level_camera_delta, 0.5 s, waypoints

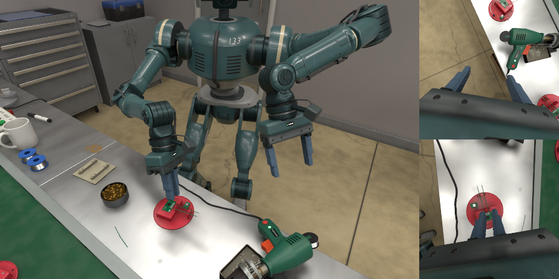R -97 489 426, 13 91 -38, -39 -31 -87, 14. L 196 393 428, 24 90 -37, -94 12 -31, 80. Base. Camera 1310, 0 59 80, 100 0 0

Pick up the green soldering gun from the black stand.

R464502508512493462500 L500500500 B501501500
